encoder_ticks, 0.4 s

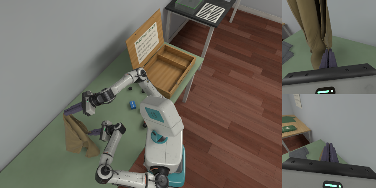R joints 142 19 -96 79 -92 64 51, 590 -5 607, 87 27 -41, 30 -95 0, 3. L joints 108 6 -99 108 -132 89 112, 535 -50 263, 84 -4 -54, 4 -99 12, 3. Torso joints 342. Base. Camera 118 539 1621, 7 -58 -81, -99 -12 0
3662,2262,953,2942,1003,2775,2630,3,3273,2117,926,3279,549,3065,3320,3,342,0,0,2048

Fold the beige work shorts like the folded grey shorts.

3663,2263,954,2943,1002,2774,2631,0,3273,2116,926,3279,549,3065,3320,0,342,0,0,2048
